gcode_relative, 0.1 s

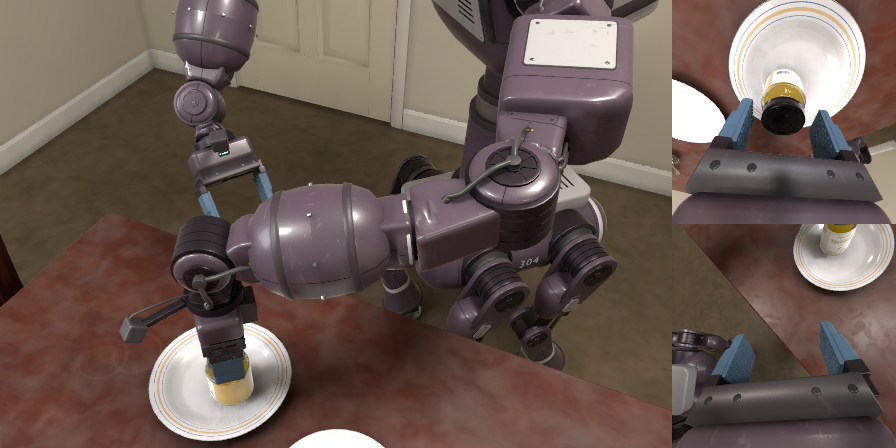R 647 200 126, -14 70 -70, 98 19 0, 81. L 727 437 96, 1 1 -100, -6 -100 -1, 70. Camera 750 960 767, -24 -70 -67, -94 33 -1

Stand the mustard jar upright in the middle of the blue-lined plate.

T2 G91 G1 X-0.1 Y-0.5 Z4.0
